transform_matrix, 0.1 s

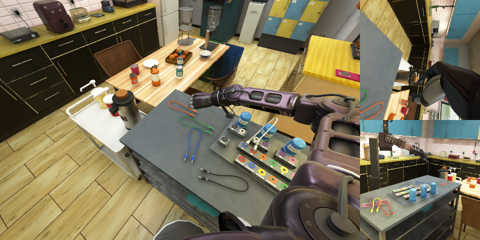R 554 -254 296, 73 3 -68, 3 100 7, 16, tips 13 20 104, 12 59 106, 5 37 62, -9 34 55, -18 33 51. Base. Head -20 50. Camera 124 -30 758, 61 -22 -77, -34 -94 0
matrix: -0.681 0.026 0.732 0.554 0.066 0.997 0.026 -0.254 -0.729 0.066 -0.681 0.296; gripper: 0.016; thumb: 0.013 0.020 0.104; index: 0.012 0.059 0.106; middle: 0.005 0.037 0.062; ring: -0.009 0.034 0.055; little: -0.018 0.033 0.051
base: 0.000 0.000 0.000
head: -0.345 0.870

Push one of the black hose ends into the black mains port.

matrix: -0.692 -0.052 0.720 0.516 0.009 0.997 0.080 -0.254 -0.721 0.062 -0.690 0.255; middle: 0.005 0.036 0.062; little: -0.018 0.033 0.050
base: 0.000 0.000 0.001
